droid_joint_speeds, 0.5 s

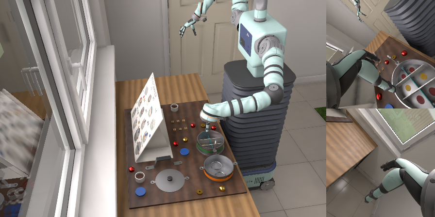R joints 17 138 -44 136 71 -13 63, 333 -416 1059, 0 0 -100, 100 0 0, 81, tips 13 -10 103, 18 89 104, 3 90 105. L joints 30 76 -33 77 154 -96 -65, 417 415 948, 1 -11 -99, -1 99 -11, 57, tips 13 8 104, 13 -86 104, 5 -37 62. Torso joints 304. Base. Camera 742 1562 1954, -8 -79 -61, -99 13 -4

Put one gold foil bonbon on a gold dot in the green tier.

[0.00, 0.01, 0.00, 0.00, 0.00, 0.01, 0.00, 0.00, 0.000, 0.000, 0.000, 0.000, 0.000, 0.000, 0.000, 0.000, 0.000, 0.14, -0.15, -0.11, -0.10, -0.27, 0.33, 0.09, 0.71, 0.000, -0.032, 0.001, 0.001, 0.031, 0.001, 0.000, 0.000, 0.000, -0.001, 0.000, 0.000, 0.000]
